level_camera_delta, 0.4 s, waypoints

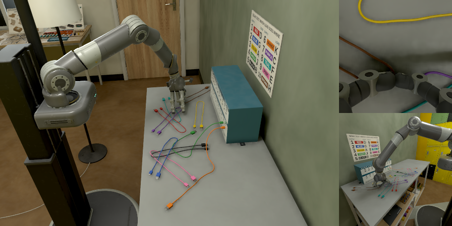R 38 875 1423, 24 97 -9, -28 -2 -96, 0, tips 0 -11 158, 30 107 170, 0 6 161, -30 115 164. Base. Camera 893, -3 55 83, 100 5 0

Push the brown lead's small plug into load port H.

R498495499500500500501t500507495i500490505m500487492r500487508 B500500500
